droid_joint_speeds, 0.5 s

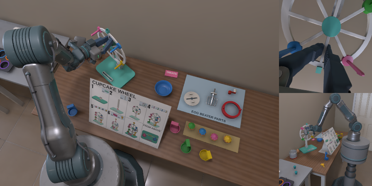R joints -32 36 121 61 -66 -21, 642 145 314, 90 -39 -21, 39 92 -1, 7. Torso joints 248. Base. Camera 41 -287 1161, 39 19 -90, 37 -93 -3

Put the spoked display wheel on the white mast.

[0.05, 0.08, -0.04, -0.10, 0.00, 0.07, 1.00, 0.000, 0.000, 0.000, 0.000]
